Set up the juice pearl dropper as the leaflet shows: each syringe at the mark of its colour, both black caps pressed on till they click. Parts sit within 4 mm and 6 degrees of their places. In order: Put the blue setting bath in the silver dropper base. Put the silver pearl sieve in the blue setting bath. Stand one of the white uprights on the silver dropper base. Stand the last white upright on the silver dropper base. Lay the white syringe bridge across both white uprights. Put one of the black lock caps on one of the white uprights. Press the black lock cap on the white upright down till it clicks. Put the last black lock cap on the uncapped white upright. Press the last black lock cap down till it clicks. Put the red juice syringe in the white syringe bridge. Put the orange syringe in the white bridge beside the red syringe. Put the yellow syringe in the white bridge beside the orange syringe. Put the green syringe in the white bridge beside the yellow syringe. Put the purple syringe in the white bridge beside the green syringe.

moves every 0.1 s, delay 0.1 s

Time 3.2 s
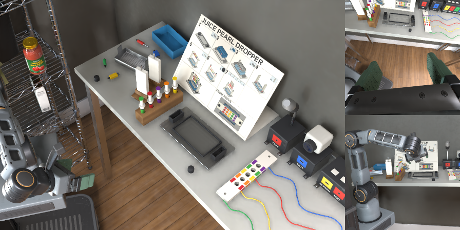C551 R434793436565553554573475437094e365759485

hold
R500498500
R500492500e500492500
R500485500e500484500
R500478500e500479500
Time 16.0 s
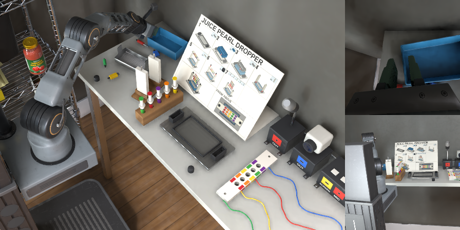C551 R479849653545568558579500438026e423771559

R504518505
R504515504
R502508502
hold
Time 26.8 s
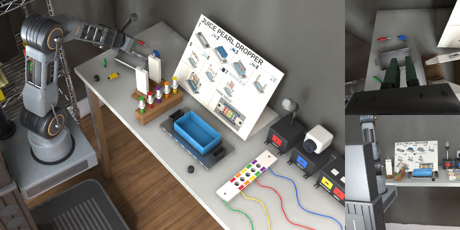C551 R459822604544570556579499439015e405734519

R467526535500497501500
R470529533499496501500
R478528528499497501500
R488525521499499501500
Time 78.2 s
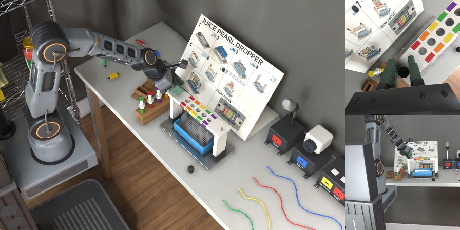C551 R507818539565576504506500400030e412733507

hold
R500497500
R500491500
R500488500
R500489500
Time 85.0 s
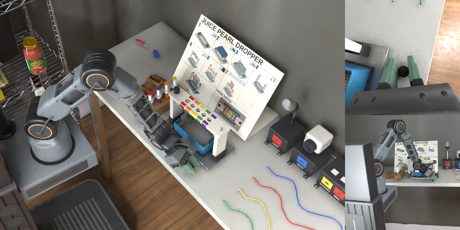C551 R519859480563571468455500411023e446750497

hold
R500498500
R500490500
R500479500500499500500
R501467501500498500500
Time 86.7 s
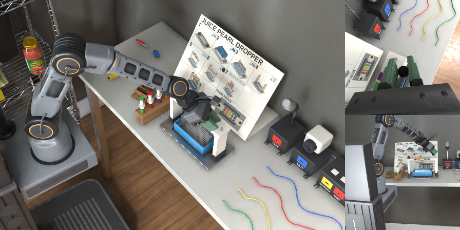C551 R537810493568571479471500404023e427738499

hold
R500500500
hold
R501501500
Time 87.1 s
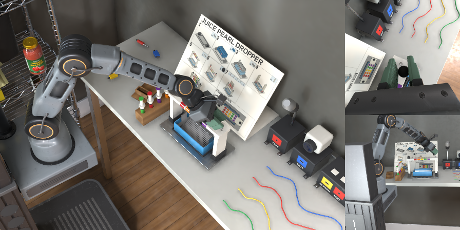C551 R540811494568570479471500404023e430739500

R506500501
R511501502
R513504502500499500500
R510505502
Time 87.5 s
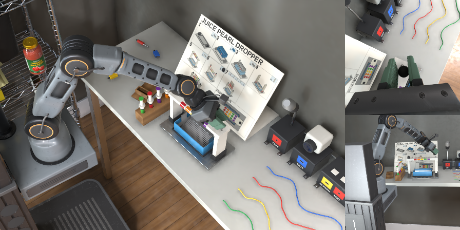C551 R542811494568571479471500404023e432740500

R505506501
R502507501
R500508500
R500507500
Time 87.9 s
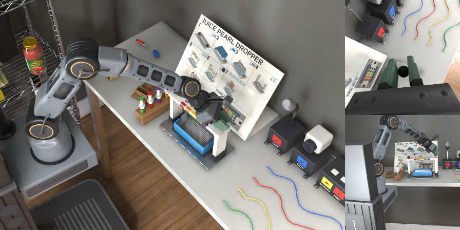C551 R545814495568570480472500404023e435742500

R500507500
R500507500
hold
hold
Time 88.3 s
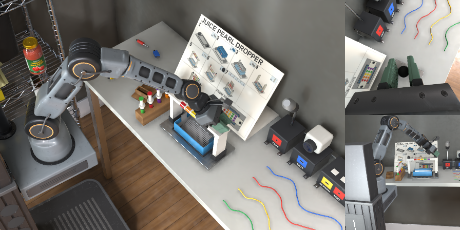C551 R545817495568570480472500404023e436743500

hold
R500500500500500500500
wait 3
R500500500500500500510
R500500500500500500508
hold
hold
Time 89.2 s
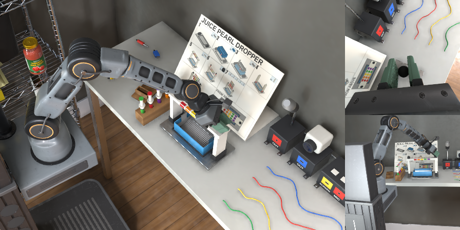C551 R545817495568570480472500404026e436743500

hold
R500496500
R500491500
R500489500
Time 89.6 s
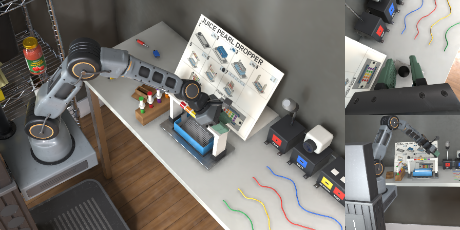C551 R545816495568570480472500404031e436743500

R500490500
R500494500
hold
hold
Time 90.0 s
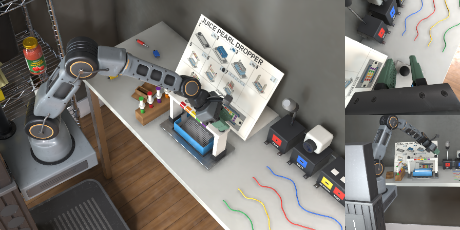C551 R545812495568570480472500404031e434742500

R500500500500500500469
hold
hold
hold
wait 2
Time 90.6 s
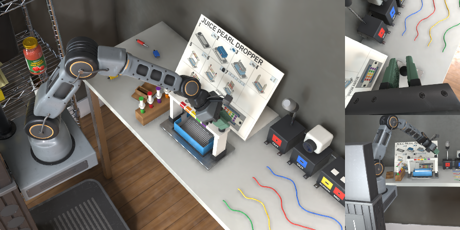C551 R545812495568570480472500404014e434742500

hold
hold
hold
R499502500
R498504500
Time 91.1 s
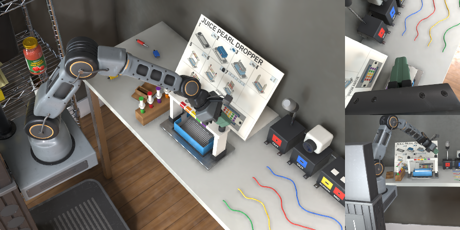C551 R545812495568570480472500404000e434742500

R498506500
R499507500
R500509500
R500511499
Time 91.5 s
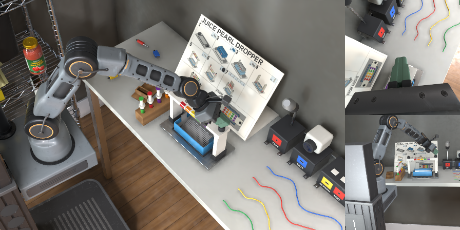C551 R544813495569570480472500404000e434741500

R500514499
R501515499500500502500
R500518499
R501520499
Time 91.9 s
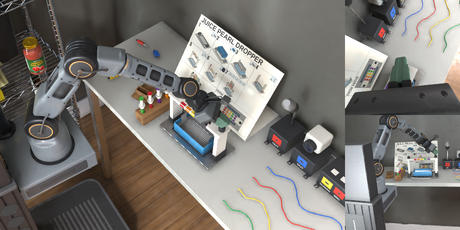C551 R544813495570569480472501404000e434742500

R502501500500500501500
R502502499500500502500
hold
hold
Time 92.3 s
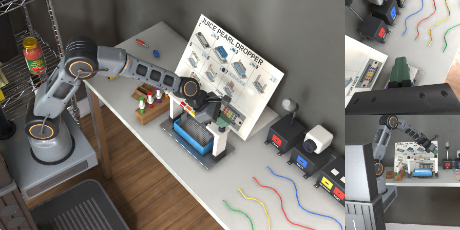C551 R545813495570569481473500404000e434742500

R500502500
hold
R499501500500500501532
R493494503
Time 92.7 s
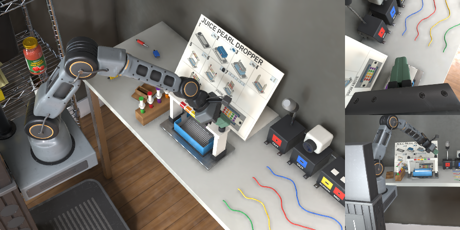C551 R544813495569570481473500404000e434742500

R486485507500500501500
R473482516500499501500
R462487525500498501500
R456493530501497502500
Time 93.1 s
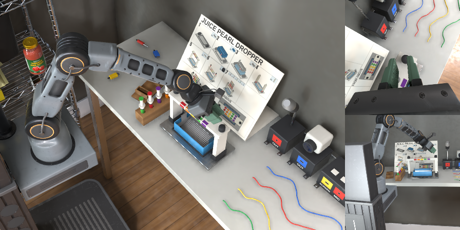C551 R536808500568571481473500404025e428738501

R454497532501497502500
R453501532500497502500
R454503532500497502500
R454504532500497502500
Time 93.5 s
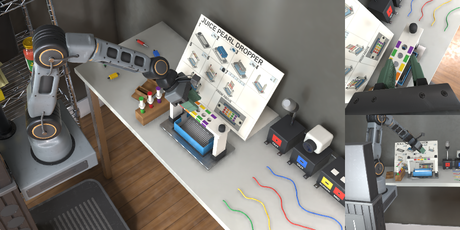C551 R517807513568572484478500402032e413732502

R454506532501497502500
R454508533501496502500
R455509533500496503500
R456510533500497503500
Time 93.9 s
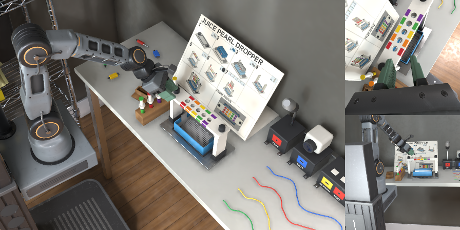C551 R498810526567574488483500402032e400730501

R456513533501497502500
R458517533501497502500
R461520532500497502500
R475523525
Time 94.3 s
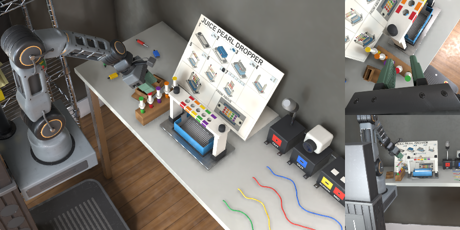C551 R480815540565575491487500401032e395730499

R489524516
R498517508
hold
hold
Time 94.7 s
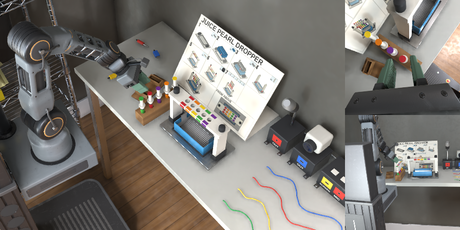C551 R475823546564576492488500401032e398730504

R500500500
hold
R506508500
R513516500500499499500
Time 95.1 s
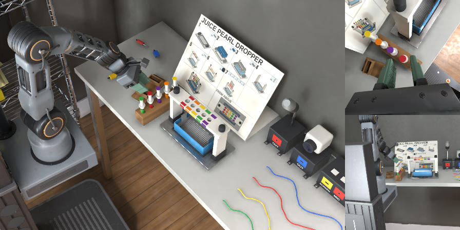C551 R475823546564576492488500401032e399730504

R517521500
R515519499500500499500
R509512499
R503505500
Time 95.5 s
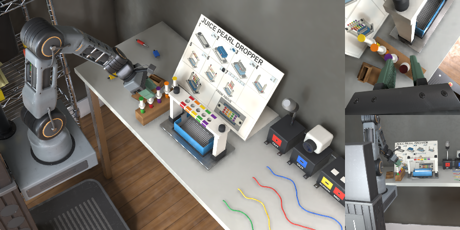C551 R481831546565575492488500401032e406732510

hold
hold
R500500500500500500468
hold
hold
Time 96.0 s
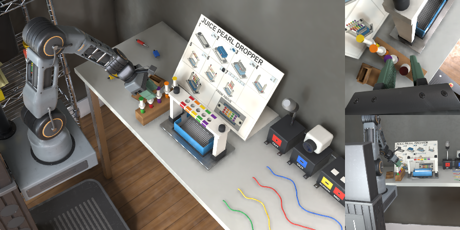C551 R482832546565575492488500401032e407732511

hold
hold
hold
hold
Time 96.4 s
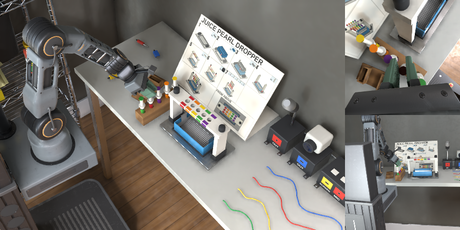C551 R482832546565575492488500401016e407732511

R500492500
R500483500
R499475500
R499473500
